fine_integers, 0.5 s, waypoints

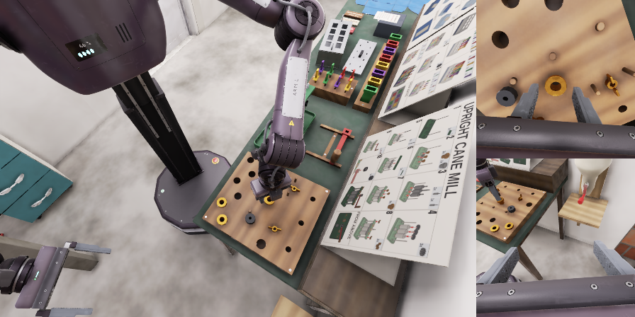R 462 -284 213, 47 67 -57, 82 -57 0, 110. L 470 196 52, 0 0 -100, 19 98 0, 49. Base. Camera 680 18 766, -47 20 -86, 53 84 -9
46156,-28433,21263,-21808,-11395,-11374,11000,46996,19613,5185,2980,31264,-33,4930,0,0,0

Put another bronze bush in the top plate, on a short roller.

46146,-28417,21284,-21808,-11401,-11379,11000,47083,19620,2924,2982,31275,-20,4929,7,-14,0
